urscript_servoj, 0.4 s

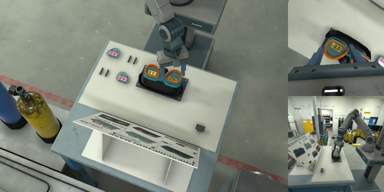R joints 43 40 72 121 124 -41 26, 511 129 107, 22 17 -96, 58 -82 -1, 70. Torso joints 517. Camera 1158 271 1288, -40 -16 -90, -37 93 -1
servoj([0.7512, 0.7030, 1.2647, 2.1111, 2.1710, -0.7159, 0.4578])
rq_move(92)
set_torso([0.517])

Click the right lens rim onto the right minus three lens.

servoj([0.7189, 0.7172, 1.2197, 2.1196, 2.1329, -0.6844, 0.4878])
rq_move(115)
